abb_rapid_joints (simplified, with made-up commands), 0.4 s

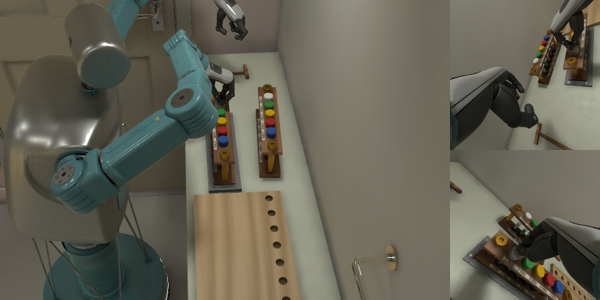R joints 130 -11 -91 90 80 -91 102, 448 140 142, 0 0 -100, 100 0 0, 0, tips 14 46 123, 22 49 125, 5 50 124. L joints 142 75 -101 100 113 -78 -13, 499 355 210, 0 0 -100, -76 65 0, 19, tips 17 -23 106, 17 -71 107, 6 -43 75. Torso joints 190. Base. Camera 367 -966 1066, 6 70 -72, 100 -8 0
T_ROB_R: MoveAbsJ [130.3,-11.4,-91.4,90.3,79.6,-90.9,102.0], v10, fine, tool0;
T_ROB_R: g_MoveTo 0.0;
T_ROB_R: Set_thumb [13.7,45.5,122.8];
T_ROB_R: Set_index [21.8,48.9,125.0];
T_ROB_R: Set_middle [4.8,49.5,124.0];
T_ROB_L: MoveAbsJ [141.7,74.8,-101.1,99.8,113.1,-77.5,-12.8], v10, fine, tool0;
T_ROB_L: g_MoveTo 18.9;
T_ROB_L: Set_thumb [17.5,-23.2,105.9];
T_ROB_L: Set_index [16.9,-70.6,107.2];
T_ROB_L: Set_middle [6.5,-43.5,74.5];
Set_torso [190.2];
Set_base [0.0,0.0,0.0];

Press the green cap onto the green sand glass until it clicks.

T_ROB_R: MoveAbsJ [130.5,-5.5,-90.5,97.3,79.9,-91.9,102.9], v80, fine, tool0;
T_ROB_R: Set_thumb [19.5,73.7,107.4];
T_ROB_R: Set_index [18.3,28.4,114.3];
T_ROB_R: Set_middle [4.9,41.5,119.0];
T_ROB_L: g_MoveTo 18.6;
T_ROB_L: Set_thumb [18.1,-23.2,105.9];
T_ROB_L: Set_index [17.0,-70.7,107.2];
T_ROB_L: Set_middle [6.5,-43.5,74.6];
Set_base [-0.1,0.0,0.0];
